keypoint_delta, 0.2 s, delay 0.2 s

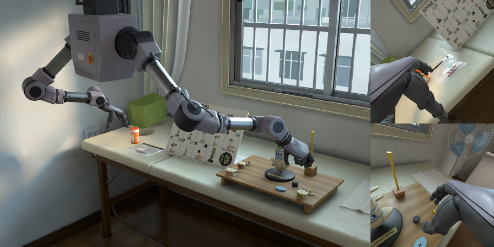R 434 691 1637, 5 93 36, 98 2 -18, 58, tips 15 12 124, 24 85 126, 5 84 125, -11 40 66, -27 37 59. L -369 721 2219, 0 100 0, -80 0 -61, 96, tips 15 12 123, 26 -105 124, 5 -106 125, -16 -106 122, -40 -102 103. Base. Camera 866, 0 30 95, 100 1 0

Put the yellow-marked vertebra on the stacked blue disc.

R486519474530500515524498468t500497501i500500500m500500500r500501500l500500501 L500500500
